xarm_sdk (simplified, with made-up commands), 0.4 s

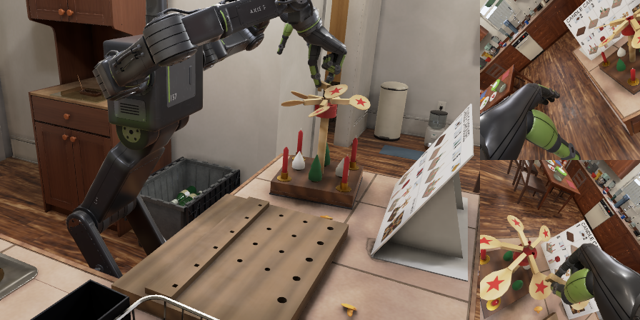R 538 -62 321, 0 0 -100, 76 65 -1, 1, tips 15 35 124, 16 57 125, 7 45 62, -10 43 56, -22 42 51. L 340 340 321, 0 0 -100, -100 0 0, 96, tips 15 12 123, 21 -106 124, 4 -106 125, -13 -107 122, -28 -104 102. Base. Camera 813 -1186 563, -37 85 -37, 91 41 3
right.set_servo_cartesian([537.8, -61.8, 321.5, -179.7, 0.0, 130.7])
right.set_gripper_position(9)
right.move_thumb(15.0, 34.8, 124.0)
right.move_index(16.0, 56.6, 124.9)
right.move_middle(6.8, 45.1, 62.3)
right.move_ring(-9.7, 42.7, 55.8)
right.move_little(-22.1, 41.8, 51.0)
left.set_servo_cartesian([340.3, 340.4, 320.5, 179.8, 0.0, -89.9])
left.set_gripper_position(850)
left.move_thumb(15.0, 12.0, 123.1)
left.move_index(21.1, -105.7, 124.2)
left.move_middle(4.0, -106.2, 125.3)
left.move_ring(-12.5, -106.9, 121.5)
left.move_little(-28.1, -104.4, 102.2)
base.move(0.0, 0.0, 0.0)

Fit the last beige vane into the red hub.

right.set_servo_cartesian([552.3, 2.0, 317.2, -179.8, 0.2, 147.1])
right.set_gripper_position(0)
right.move_thumb(16.7, 46.6, 120.1)
right.move_index(17.9, 44.7, 120.6)
right.move_middle(6.8, 45.1, 62.1)
right.move_ring(-9.9, 42.2, 56.3)
right.move_little(-21.8, 41.9, 51.0)
left.set_servo_cartesian([340.3, 340.6, 320.5, 179.8, 0.0, -89.9])
